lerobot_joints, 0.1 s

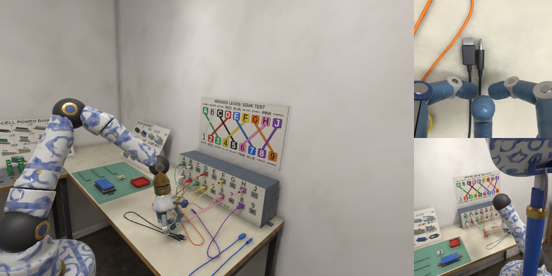R joints -42 30 -61 119 21 43 162, 449 -109 24, 2 -21 -98, -98 20 -7, 18, tips 0 -15 133, 13 8 132, 18 -10 95. Torso joints 426. Base. Camera 30 -677 561, 70 67 -24, 70 -71 6
{"j1.pos": -41.6, "j2.pos": 30.0, "j3.pos": -61.0, "j4.pos": 118.5, "j5.pos": 21.4, "j6.pos": 43.1, "j7.pos": 161.6, "grip.pos": 13, "thumb_x.pos": 0.0, "thumb_y.pos": -15.4, "thumb_z.pos": 132.6, "index_x.pos": 13.1, "index_y.pos": 8.1, "index_z.pos": 132.5, "middle_x.pos": 17.8, "middle_y.pos": -10.3, "middle_z.pos": 95.2, "t1.pos": 425.7, "forward.pos": 0.0, "left.pos": 0.0, "turn_left.pos": 0.0}

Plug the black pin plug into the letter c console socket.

{"j1.pos": -40.9, "j2.pos": 32.6, "j3.pos": -60.9, "j4.pos": 119.5, "j5.pos": 25.5, "j6.pos": 41.4, "j7.pos": 159.0, "grip.pos": 13, "thumb_x.pos": 0.0, "thumb_y.pos": -15.6, "thumb_z.pos": 133.1, "index_x.pos": 13.4, "index_y.pos": 7.5, "index_z.pos": 131.9, "middle_x.pos": 17.9, "middle_y.pos": -10.4, "middle_z.pos": 94.8, "t1.pos": 426.0, "forward.pos": 0.1, "left.pos": 0.0, "turn_left.pos": 0.0}
